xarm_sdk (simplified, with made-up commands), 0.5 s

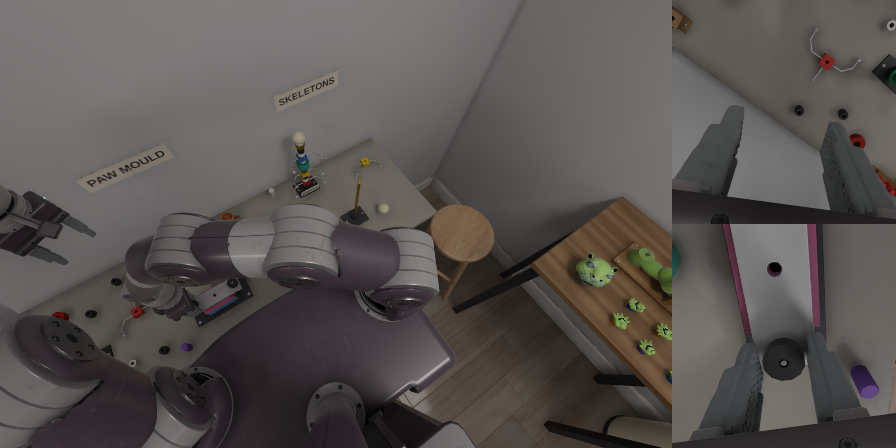R 331 215 78, 1 0 -100, -100 -8 -1, 35. L 466 299 338, 1 -1 -100, -48 88 -1, 58. Base. Camera -5 -30 888, 37 -24 -90, -53 -85 0
right.set_servo_cartesian([331.2, 215.5, 78.2, -179.7, -0.1, -85.6])
right.set_gripper_position(315)
left.set_servo_cartesian([466.2, 298.6, 337.6, -179.4, 0.1, -151.2])
left.set_gripper_position(526)
base.move(0.0, 0.0, 0.0)

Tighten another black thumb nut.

right.set_servo_cartesian([331.2, 215.6, 77.8, -180.0, 0.0, -26.4])
left.set_servo_cartesian([466.3, 298.5, 337.6, -179.4, 0.1, -151.2])
